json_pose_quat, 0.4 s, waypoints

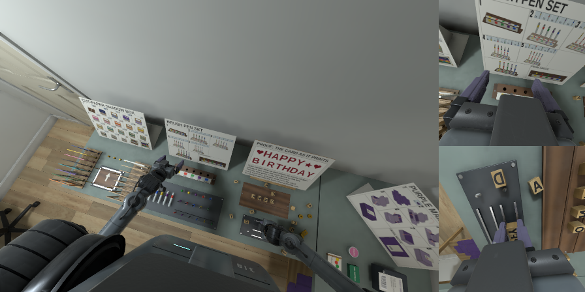R 106 -277 43, 0 0 -100, 100 0 0, 23. L 312 300 229, 67 0 -74, 0 -100 0, 94. Base. Camera 210 14 1005, 30 8 -95, 26 -97 0
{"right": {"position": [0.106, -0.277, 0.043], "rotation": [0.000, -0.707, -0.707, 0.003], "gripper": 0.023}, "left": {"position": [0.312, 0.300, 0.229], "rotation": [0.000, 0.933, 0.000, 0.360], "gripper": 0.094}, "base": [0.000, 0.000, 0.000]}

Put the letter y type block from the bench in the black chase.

{"right": {"position": [0.106, -0.277, 0.039], "rotation": [0.002, -0.707, -0.707, -0.003], "gripper": 0.015}}
